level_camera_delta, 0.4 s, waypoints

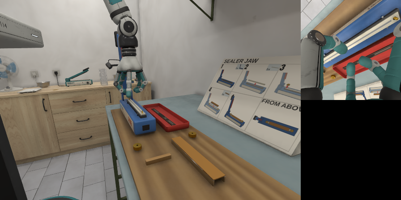R -84 125 612, 0 100 -3, 94 1 34, 31, tips 0 -24 133, 113 -37 129, 14 19 132, -14 19 133, -110 -36 131. Camera 266, -1 25 97, 100 4 0

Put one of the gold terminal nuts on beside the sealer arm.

R500500500500500500560t500460517i483506512m524533517r476533517l514505510
